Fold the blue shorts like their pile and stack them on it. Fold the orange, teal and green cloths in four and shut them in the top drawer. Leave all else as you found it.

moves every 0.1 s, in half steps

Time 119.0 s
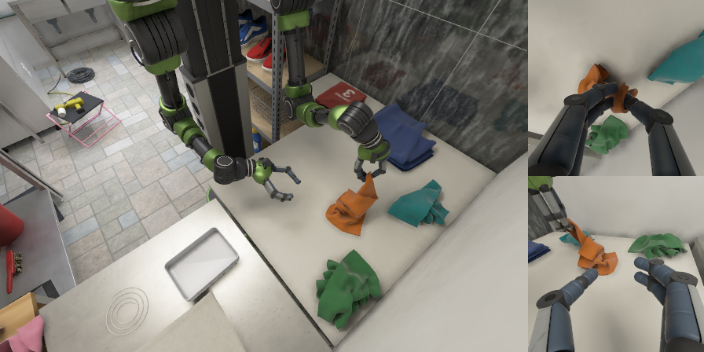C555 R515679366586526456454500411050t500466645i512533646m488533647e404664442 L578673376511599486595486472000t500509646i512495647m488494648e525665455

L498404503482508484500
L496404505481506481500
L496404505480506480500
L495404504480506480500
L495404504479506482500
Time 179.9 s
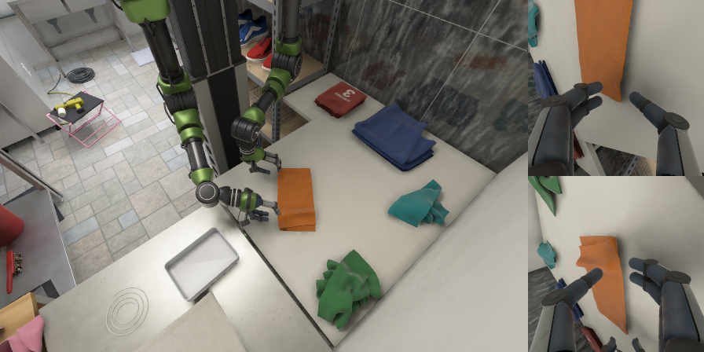C555 R496700353565576498424565503037t500473645i512526646m488526646e421634429 L498701403565576498424565502037t500527646i512474647m488474646e512635481

R472470501499498512500 L489468504496484519500
R480470503500496517500 L504468505494474525500
R485468504500496520500 L512468507493470530500
R488468503500494520500 L520466510493466530500
R489468504500494520500 L526466512492466531500
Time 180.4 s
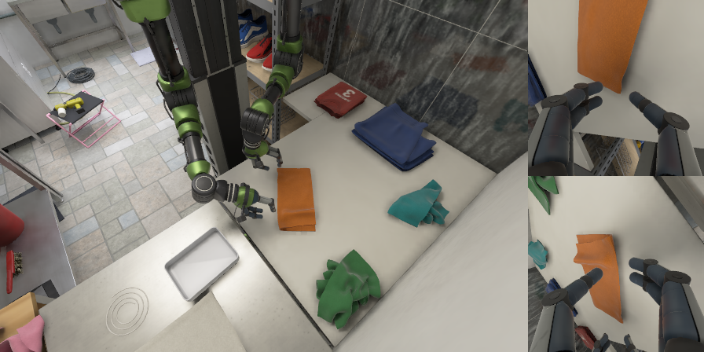C555 R492695353556583499417556501037t500473645i512526646m488526646e420634432 L499695404550587505415550485037t500527646i512474647m488474646e514635485

R490466503500494520500 L532464514492466531500
R490466503500496520500 L535464516492466531500
R490464503500496520500 L539464519493466530500
R490464503500496520500 L542464521493466530500
R490464503500496520500 L543466522493466530500
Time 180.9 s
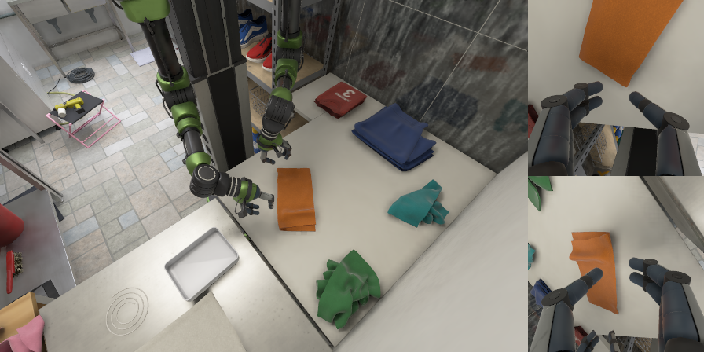C555 R490688354544590501410544498037t500473645i512526646m488526646e419634433 L506688408529595509412530463037t500527646i512474647m488474646e515635494

R490462503500494520500 L546466522492466531500
R486462502499496519500 L548466523491464528500
R484460501499496519500 L551466525491462523500
R482460501500498517500 L557468527490460517500
R477458501500498517500 L563468529489458512500
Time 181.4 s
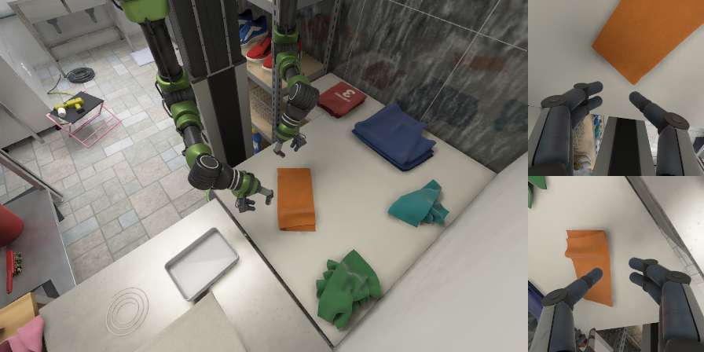C555 R487681354532595502405532495037t500473645i512526646m488526646e419634432 L515682412509599508421512440037t500527646i512474647m488474646e511633502

R474456498499500514500 L572468534490456507500
R471454499499500514500 L580468537491454506500
R470452497499500514500 L588470543491454506500
R468452496498500516500 L594470545491454506500
R469454495499500514500 L591472542491458506500
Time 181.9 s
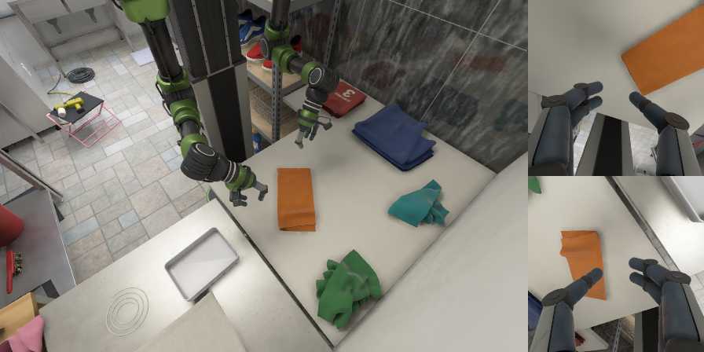C555 R481672353522597501403522495037t500473645i512526646m488526646e419634431 L532676419502600502443503418037t500527646i512474647m488474646e501631508

R472462497500500513500 L580476537494466505500
R481472499 L557484527496476502500
R488484499501500506500 L533490517497486500500
R494492501
hold
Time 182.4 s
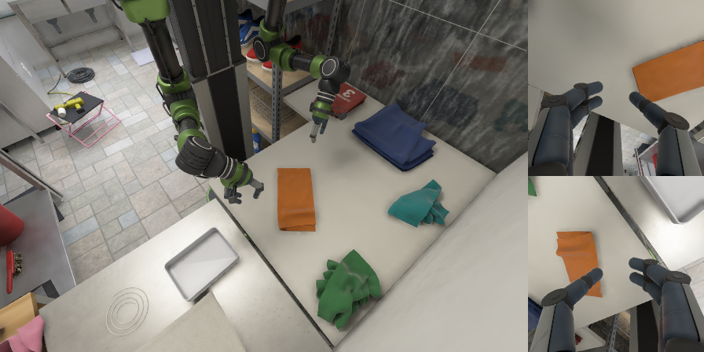C555 R478668352517598501402517495037t500473645i512526646m488526646e420634429 L541673423500600500454500411037t500527646i512474647m488474646e495631505

hold
hold
B500500499
B498497492
B494492479
B490487463
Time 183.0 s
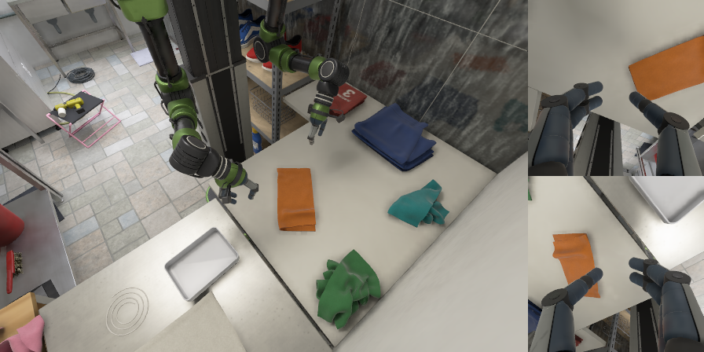C555 R472668352517599500401517499037t500473645i512526646m488526646e417634430 L537673420500600500451499413037t500527646i512474647m488474646e495631504

B486482450
B482478439
B480475432
B479474428
L501500503 B479474427
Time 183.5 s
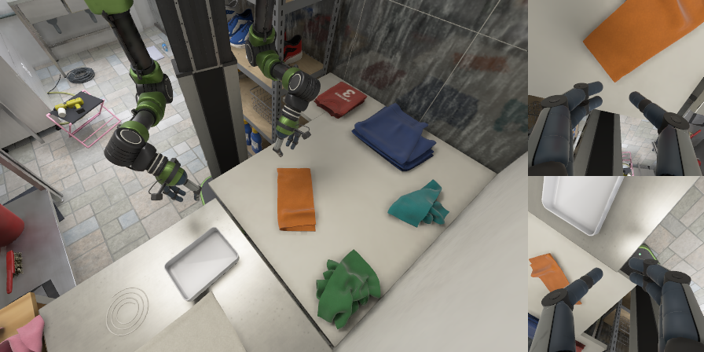C555 R427668353517598496404517523037t500473645i512526646m488526646e396634442 L507673404500600500432500427037t500527646i512474647m488474646e487631497

B479476430
B482478436
B485481446
B488485458
B492490472
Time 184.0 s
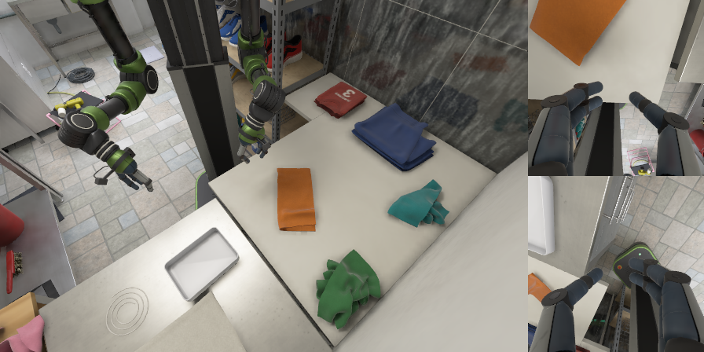C555 R391668363516598493411518541037t500473645i512526646m488526646e378634457 L480673397500600500418500442037t500527646i512474647m488474646e479631490

B497496487
hold
hold
hold
hold
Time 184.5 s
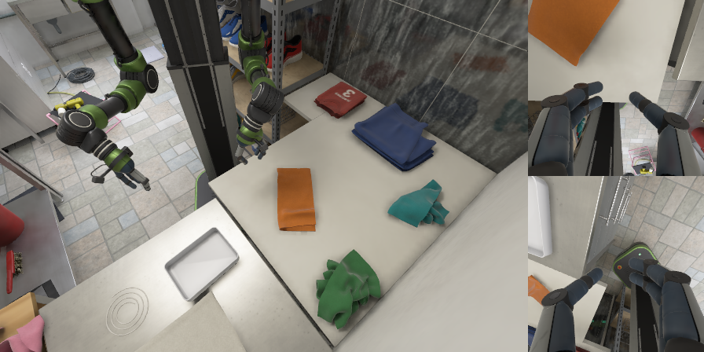C555 R391668363516599493411517542037t500473645i512526646m488526646e376634459 L480673396500600500418500443037t500527646i512474647m488474646e478631490

hold
hold
hold
hold
hold
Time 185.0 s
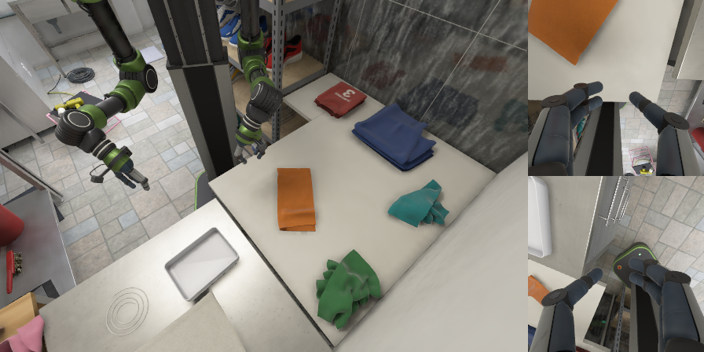C555 R390668364516598493411517542037t500473645i512526646m488526646e376634459 L479673396500600500418500443037t500527646i512474647m488474646e478631490

R498504500495496503500t500496500i500504500m500504500
R494512499489490508500
R488520498480484515500
R484528496473478520500
R482532495468476526500
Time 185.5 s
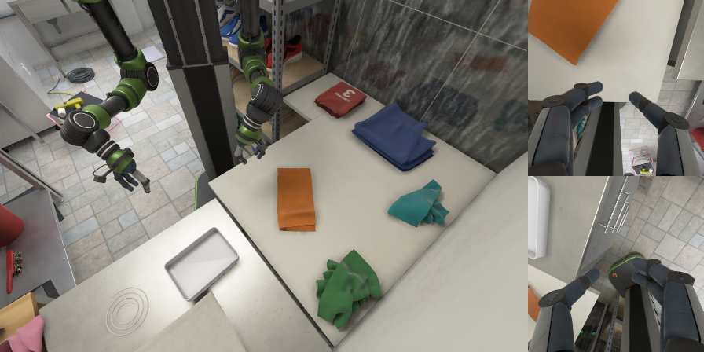C555 R388671362509598483407514533044t500469645i512530646m488530646e376634461 L479673396500600500418500443037t500527646i512474647m488474646e478631490

R483534494466472527500
R483536494466472527500
R483534494468470528500
R483536494468470528500
R483536494470470528500
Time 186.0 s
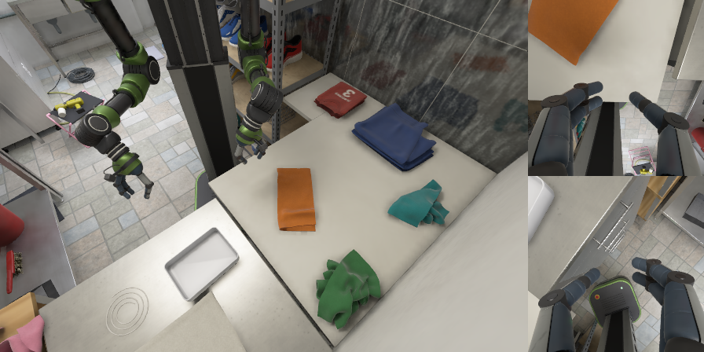C555 R385678360496593462401501512044t500469645i512530646m488530646e376632469 L479673396500600500418500443037t500527646i512474647m488474646e478631490

R485536494470470528500
R485534492471468530500
R485534494471468530500
R483534492471466530500
R485536494474466529500
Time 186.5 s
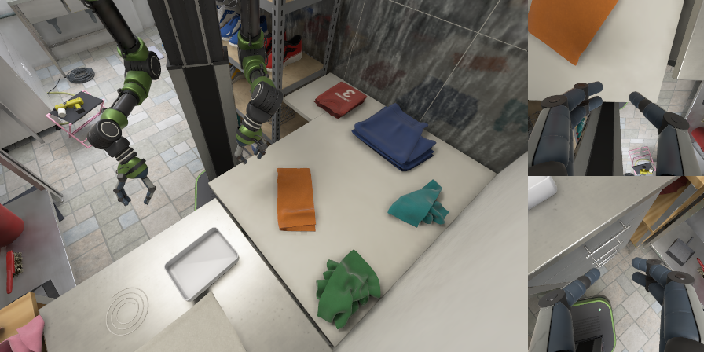C555 R381685358489582443402482492044t500469645i512530646m488530646e377631474 L479673396500600500418500443037t500527646i512474647m488474646e478631490

R485536494474466529500
R485536494476466529500
R483534492475464531500
R483534492477464531500
R485534492478464529500
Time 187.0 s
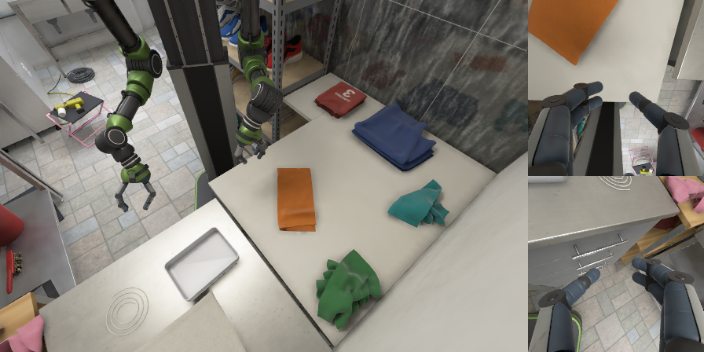C555 R378692356490569428412460474044t500469645i512530646m488530646e378630476 L479673396500600500418500443037t500527646i512474647m488474646e478631490

R485534494480464529500
R485532492480462529500
R485532492480462529500
R485534492482462530500
R485534492482462530500
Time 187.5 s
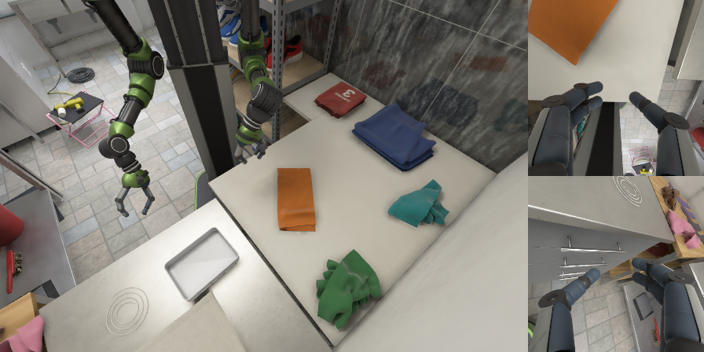C555 R375698354497557418431440461044t500469645i512530646m488530646e380631474 L479673396500600500418500443037t500527646i512474647m488474646e478631490

R485532492484460528500
R485532492484460528500
R487532490484460528500
R490532488486460528500
R490532486486458528500
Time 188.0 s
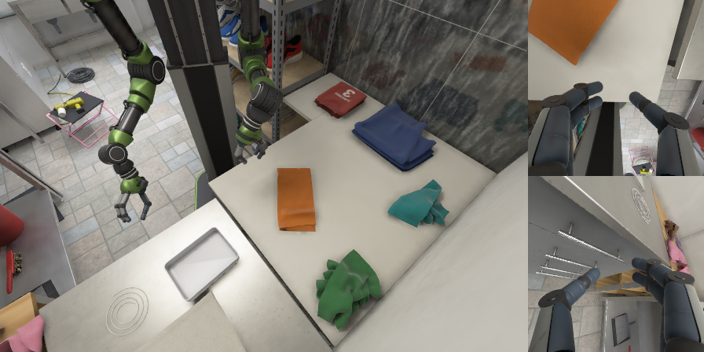C555 R373705351511548413456424453044t500469645i512530646m488530646e381632469 L479673396500600500418500443037t500527646i512474647m488474646e478631490

R490532484488458527500
R490530482488458527500
R493530481488458527500
R495530481488456527500
R497530479488456527500
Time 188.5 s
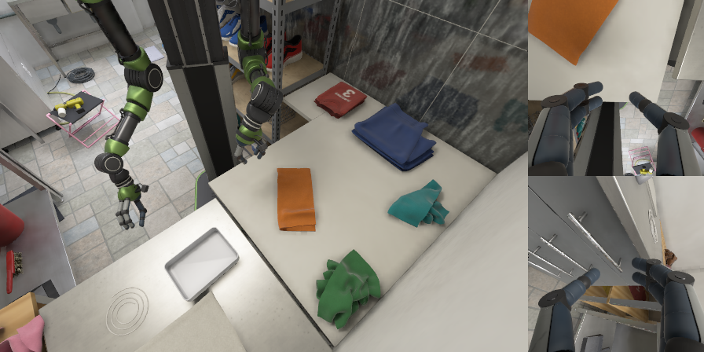C555 R372711348528544414485414451044t500469645i512530646m488530646e380634461 L479673396500600500418500443037t500527646i512474647m488474646e478631490

R497530479490456525500
R497528477490456525500
R497528477492456525500
R499528476492456525500
R499528476493456523500
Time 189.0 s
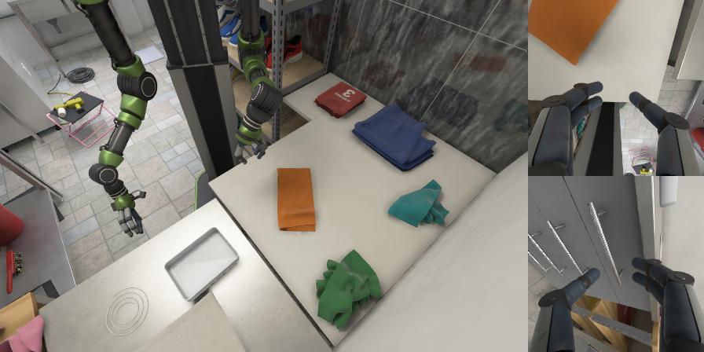C555 R372716343545544423514411457044t500469645i512530646m488530646e377635451 L479673396500600500418500443037t500527646i512474647m488474646e478631490

R501524480493462519500
R500518484496470516500
R499510492499480510500
R501504496499490506500
hold
